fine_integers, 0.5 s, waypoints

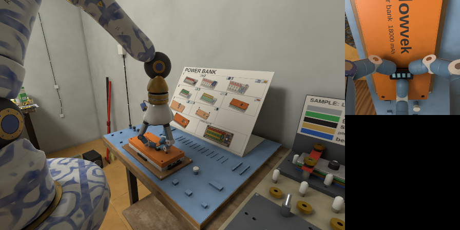R 403 79 907, -1 0 -100, 93 -37 -1, 21, tips 0 -19 132, 17 9 132, -16 9 132. Base. Camera 197 -349 1184, 48 81 -33, 86 -51 -1
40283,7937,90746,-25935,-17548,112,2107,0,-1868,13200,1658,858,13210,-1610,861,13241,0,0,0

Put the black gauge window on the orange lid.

40340,7942,90254,-25935,-17548,83,2264,0,-1999,13188,1799,896,13178,-1720,928,13226,2,14,2
